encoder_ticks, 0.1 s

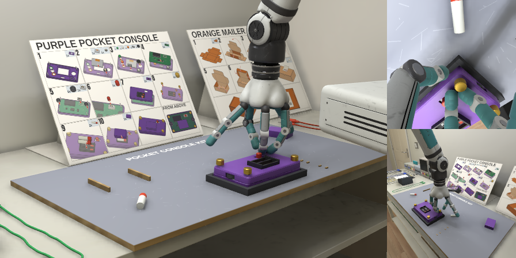R joints -17 27 126 1 27 -169, 454 124 60, 0 0 -100, -100 -10 0, 25, tips 0 -19 147, 112 -37 129, 4 22 147, -11 15 147, -112 -37 129. Torso joints 709. Base. Camera -616 859 424, 86 -45 -25, -46 -89 2
1853,2352,3482,2055,2359,126,25,0,-19,147,112,-37,129,4,22,147,-11,15,147,-112,-37,129,709,0,0,2048

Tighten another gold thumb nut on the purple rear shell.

1856,2354,3480,2053,2355,124,22,0,-19,147,112,-37,129,15,11,146,-11,16,146,-112,-37,129,709,0,0,2048
